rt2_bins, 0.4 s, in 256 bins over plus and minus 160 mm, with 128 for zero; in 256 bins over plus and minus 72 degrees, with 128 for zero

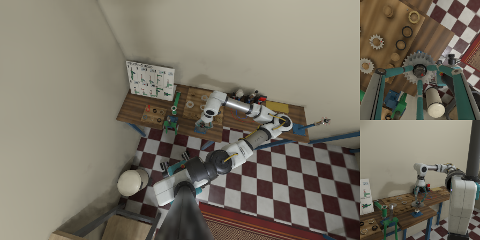R 312 -317 895, 0 0 -100, -80 60 0, 45, tips 0 -29 200, 25 14 199, -25 14 200. Base. Camera 105 -33 1783, 33 -14 -93, -41 -91 0

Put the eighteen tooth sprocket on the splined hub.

0 148 126 145 128 128 130 150 128 116 128 138 134 128 118 134 128 128 128 128
